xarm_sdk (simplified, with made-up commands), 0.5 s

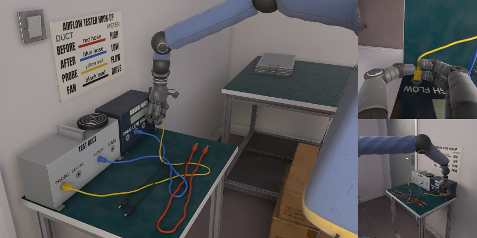R 945 -257 56, 4 4 -100, -31 95 3, 7, tips 0 -15 158, 15 10 159, -15 18 161. Camera 16 696 685, 59 -69 -42, -76 -65 1
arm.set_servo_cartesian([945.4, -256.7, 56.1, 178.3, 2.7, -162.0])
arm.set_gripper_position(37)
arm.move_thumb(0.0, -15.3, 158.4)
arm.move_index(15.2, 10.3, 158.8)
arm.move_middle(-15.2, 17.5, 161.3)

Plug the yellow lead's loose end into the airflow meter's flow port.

arm.set_servo_cartesian([958.0, -254.5, 55.0, 178.3, 2.7, -162.0])
arm.set_gripper_position(0)
arm.move_thumb(0.0, -2.4, 150.4)
arm.move_index(15.2, 1.8, 153.9)
arm.move_middle(-15.2, 2.5, 153.3)
